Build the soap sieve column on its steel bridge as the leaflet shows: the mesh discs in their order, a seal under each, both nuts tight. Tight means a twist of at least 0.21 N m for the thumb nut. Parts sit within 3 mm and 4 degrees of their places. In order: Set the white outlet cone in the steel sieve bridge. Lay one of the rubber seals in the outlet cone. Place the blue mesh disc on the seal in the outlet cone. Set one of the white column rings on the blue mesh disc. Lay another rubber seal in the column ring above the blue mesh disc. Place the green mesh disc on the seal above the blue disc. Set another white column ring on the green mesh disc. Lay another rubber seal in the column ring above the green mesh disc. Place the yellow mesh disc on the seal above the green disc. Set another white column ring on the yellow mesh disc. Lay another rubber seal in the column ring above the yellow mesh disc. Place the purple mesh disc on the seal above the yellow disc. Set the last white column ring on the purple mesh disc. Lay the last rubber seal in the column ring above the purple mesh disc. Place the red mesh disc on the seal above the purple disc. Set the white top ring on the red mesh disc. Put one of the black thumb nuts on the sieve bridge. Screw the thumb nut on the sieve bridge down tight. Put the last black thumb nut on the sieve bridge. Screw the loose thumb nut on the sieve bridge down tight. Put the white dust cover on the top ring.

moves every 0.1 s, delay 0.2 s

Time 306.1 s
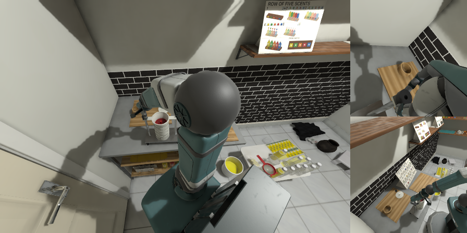C549 R450634365500600500445500584016t515525624i515567625m507545569e509533281 E461549

Rt488500500i510500500
Rt482505500i516495500
Rt483509500i516492500
Rt491510500i509491500
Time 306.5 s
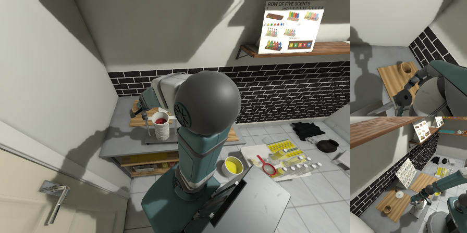C549 R450634365500600500445500584021t510521624i521571625m506545569e509533281 E461549

Rt501512500i500489499
Rt509513499i494487497
Rt510512498i492487496
Rt511507499i493492497
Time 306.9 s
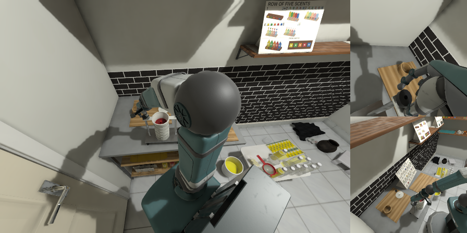C549 R450634365500600500445500584005t498532625i532560625m506545569e509533281 E461549

R500500500t511506499
Rt513507499i493492496
Rt513508498i493492496
Rt514509497i492492496
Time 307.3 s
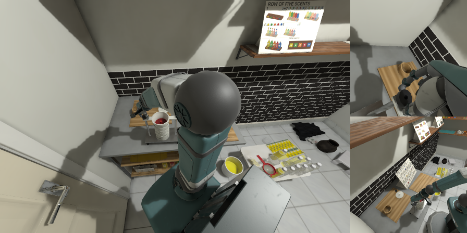C549 R450634365500600500445500584007t501531624i529561625m506545569e509533281 E461549

Rt514510497i492491496
Rt513511496i492490496
Rt512512496
hold
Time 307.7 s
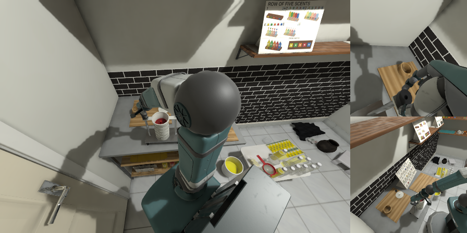C549 R450634365500600500445500584014t509527624i521566625m506545569e509533281 E461549

Rt503497500i498503500
Rt502495500i499505500
Rt499495500i501505500
Rt492497500i507502500
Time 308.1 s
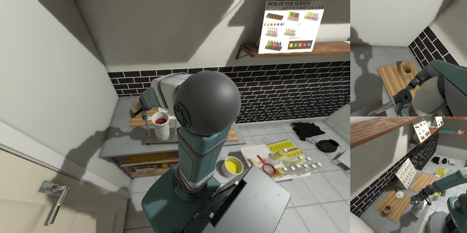C549 R450634365500600500445500584017t516525624i515568625m507545569e508533281 E461549

Rt484503500i514497500
Rt481508500i517492500
Rt487510500i512491500
Rt497511500i504490499
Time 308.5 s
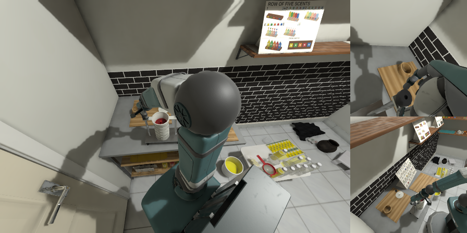C549 R450634365500600500445500584020t506522624i525570625m506545569e509533281 E461549

Rt506513500i495488498
Rt510513499i492487497
Rt511507500i493491498
Rt511506499i494492497
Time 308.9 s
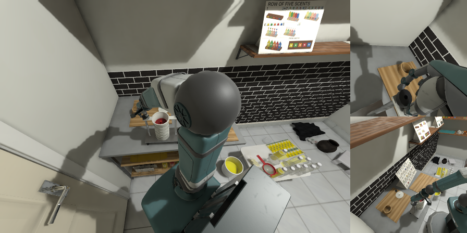C549 R450634365500600500445500584004t499533624i531559625m506545569e509533281 E461549

Rt512506499i494492496
Rt513508498i493492496
Rt513509497i492492496
Rt514509497i492491496
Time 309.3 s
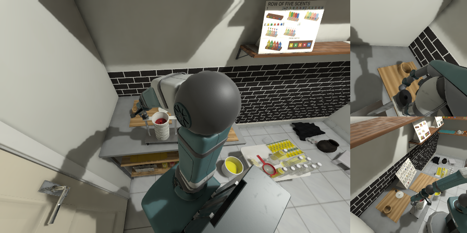C549 R450634365500600500445500584008t502530624i528561625m506545569e509533281 E461549

Rt513511496i492490496
Rt512512496i494489496
Rt510513496
Rt504499500i497502500
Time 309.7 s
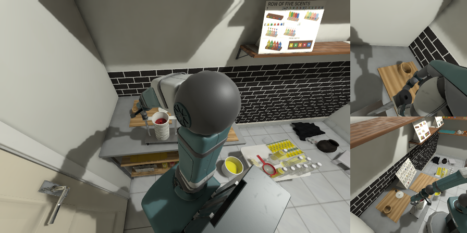C549 R450634365500600500445500584014t511526624i518566625m506545569e509533281 E461549

Rt503495500i499504500
Rt501495500i499505500
R500500500t495496500i504503500
Rt487501500i512499500
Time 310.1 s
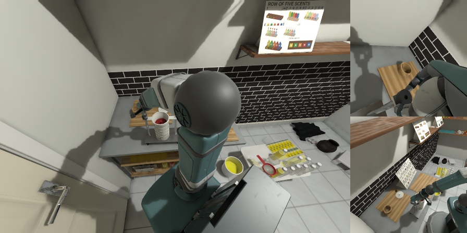C549 R450634365500600500445500584019t516523624i515569625m507545569e509533281 E461549

Rt481506500i517494500
Rt483509500i515492500
Rt492510500i507491500
Rt503512499i498489498
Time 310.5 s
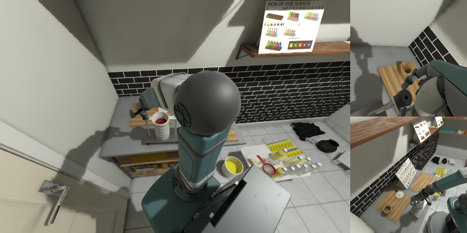C549 R450634365500600500445500584018t502524624i528568625m506545569e509533281 E461549

Rt510514499i493486497
Rt512509500
Rt511507500i494491498
Rt512506499i494492497
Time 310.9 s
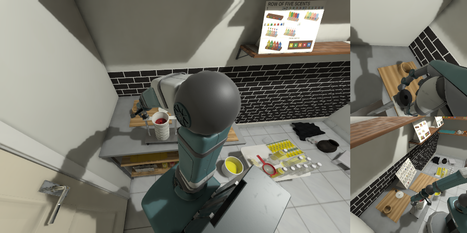C549 R450634365500600500445500584004t499533624i531559625m506545569e509533281 E461549

Rt512507498i492492496
Rt513508498i492492496
Rt514509497i492492496
Rt514510497i492491496
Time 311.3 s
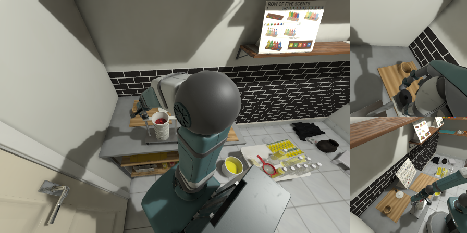C549 R450634365500600500445500584009t502530624i527562625m506545569e509533281 E461549

Rt513512496i493489496
Rt511513496
Rt506499500i497501500
Rt503497500i498503500
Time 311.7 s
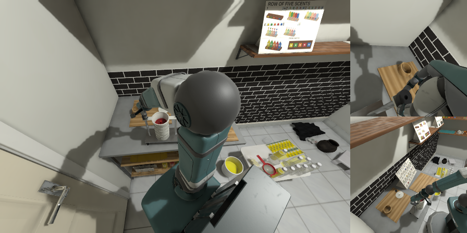C549 R450635365500600500445500584015t512526624i517566625m506545569e509533281 E461549

Rt503495500i499505500
Rt498496500i501504500
Rt491499500i509501500
Rt483504500i515496500
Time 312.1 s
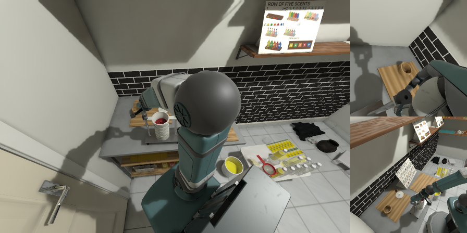C549 R450634365500600500445500584020t517522624i515570625m507545569e509533281 E461549

Rt482509500i517492500
Rt488510499i510491499
Rt499511499i502490498
Rt508513499i495487497
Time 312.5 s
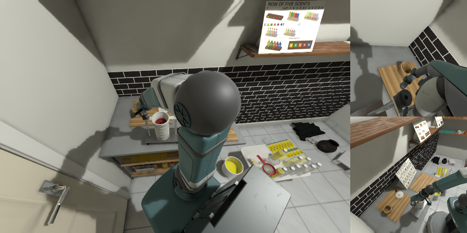C549 R450634365500600500445500584015t499526625i531566626m506545569e509533281 E461549

Rt511513499i493487497
Rt511507500i494491498
Rt511507499i493492497
Rt512507499i492492497
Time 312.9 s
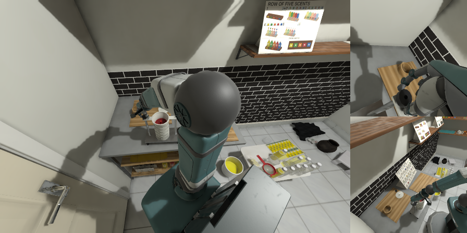C549 R450634365500600500445500584004t499533624i531559625m506545569e509533281 E461549

Rt513507498i492492496
Rt514509497i492492496
Rt514510497i492491496
Rt514511496i493490496
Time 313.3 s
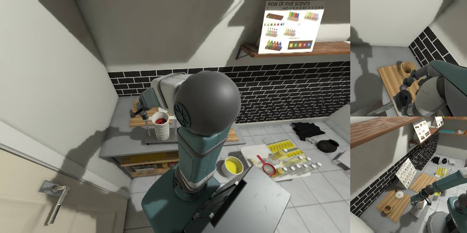C549 R450634365500600500445500584010t503529624i526563625m506545569e509533281 E461549

Ri494489496
Rt510513496
Rt504498500i498502500
Rt502495500i499505500
